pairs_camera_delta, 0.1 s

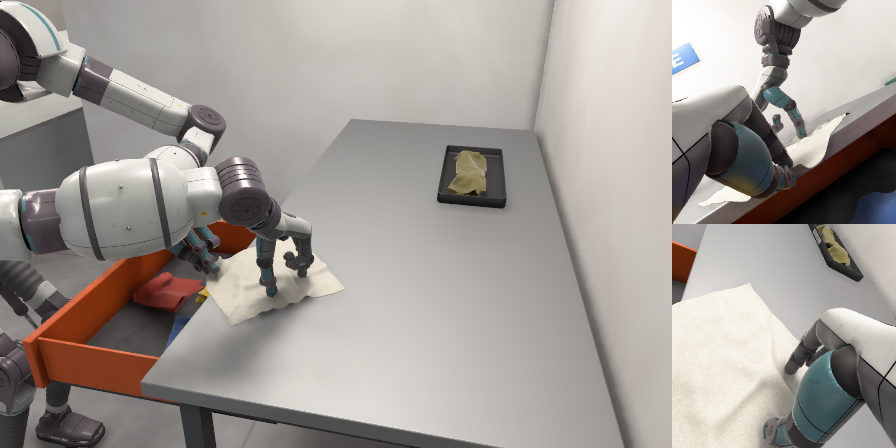R -93 103 1047, 0 90 44, 63 -34 70, 39, tips 21 18 153, 21 101 154, 8 54 92. L -256 86 1117, 64 77 -4, -58 51 63, 0, tips 20 -49 154, 25 -68 156, 9 -55 85. Base. Camera 1435, 0 -90 -44

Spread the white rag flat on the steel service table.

R: position x=-1 y=+4 z=+1 rotation rx=-0.4 ry=-0.2 rz=+0.4 grip=-1 thumb thumb_x=+0 thumb_y=+0 thumb_z=+0 index index_x=+0 index_y=-2 index_z=+0 middle middle_x=+0 middle_y=+0 middle_z=-1 | L: position x=-3 y=-2 z=+0 rotation rx=+0.1 ry=+0.0 rz=+0.0 grip=+1 thumb thumb_x=+2 thumb_y=-7 thumb_z=-2 index index_x=+1 index_y=+6 index_z=-2 middle middle_x=+0 middle_y=+0 middle_z=+0 | base forward=+0 left=+0 turn_left=+0.0
